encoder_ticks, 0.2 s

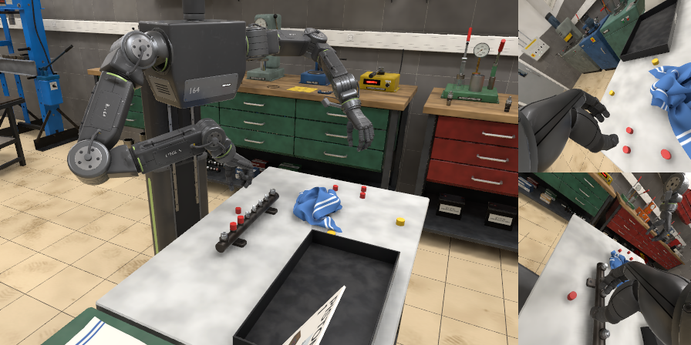R joints 19 41 -60 134 45 -67 -13, 271 -29 110, 0 -1 -100, 10 99 -1, 31, tips 13 18 105, 20 61 105, 5 61 106, -8 33 55, -18 32 49. L joints 100 95 -125 124 56 -35 29, 404 361 174, 0 0 -100, -97 26 0, 30, tips 13 -18 104, 18 -61 105, 4 -61 105, -10 -61 102, -23 -62 92. Torso joints 816. Base. Camera 1074 -710 603, -66 63 -40, 69 73 1
2264,2520,1365,3569,2565,1290,1896,31,13,18,105,20,61,105,5,61,106,-8,33,55,-18,32,49,3187,3134,621,3464,2687,1646,2373,30,13,-18,104,18,-61,105,4,-61,105,-10,-61,102,-23,-62,92,816,0,0,2048

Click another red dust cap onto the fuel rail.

2280,2492,1316,3538,2596,1293,1808,31,13,18,105,20,61,105,5,61,106,-8,34,55,-18,32,50,3187,3134,621,3464,2688,1646,2373,30,13,-18,104,18,-61,105,4,-61,105,-10,-61,102,-23,-62,92,816,0,0,2048
